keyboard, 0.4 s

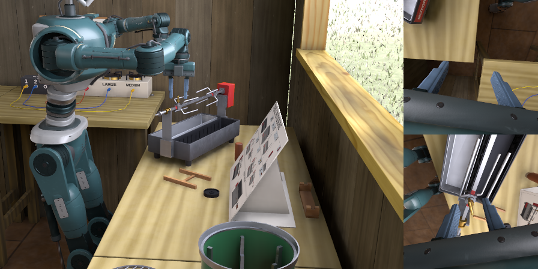R -75 458 1860, -2 100 -4, 100 2 -1, 41. L -167 441 2248, 0 100 0, -98 0 22, 76. Base. Camera 705, 1 31 95, 100 -2 0

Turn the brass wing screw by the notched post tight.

R> i1 q48 j2
